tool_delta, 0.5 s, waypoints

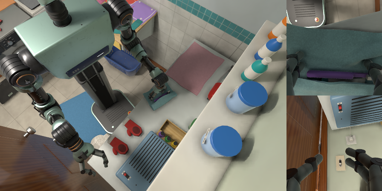R -203 821 -33, 50 64 -58, 76 0 65, 45, tips 0 -32 145, 12 31 146, -12 30 146. L 111 1155 469, 0 100 0, 82 0 57, 120, tips 0 69 145, 12 -69 147, -12 -68 147. Base. Camera 2033, 0 93 37, 100 0 0

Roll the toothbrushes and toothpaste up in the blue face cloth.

R500500500500500500501t500500500i500500500m500501500 L516497502500500477498t500499501i500501500m500501500 B500500500
